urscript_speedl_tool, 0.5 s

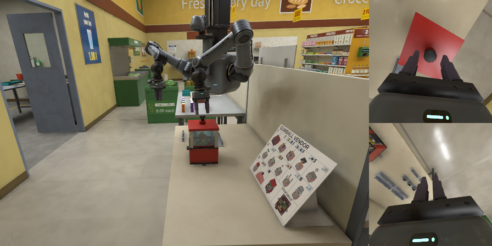R -191 298 1452, 0 100 0, -94 0 34, 16. L 96 330 1184, 8 97 -25, -96 0 -28, 56. Base. Camera 631, -1 32 95, 100 3 0

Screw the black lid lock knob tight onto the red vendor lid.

speedl(in_tool([0.000, 0.000, 0.000, 0.00, 0.00, 0.00]), a=5) # right
rq_move(211) # right
speedl(in_tool([0.022, -0.001, -0.130, 0.00, 0.00, 0.00]), a=5) # left
rq_move(104) # left
set_base([0.000, 0.000, 0.000])
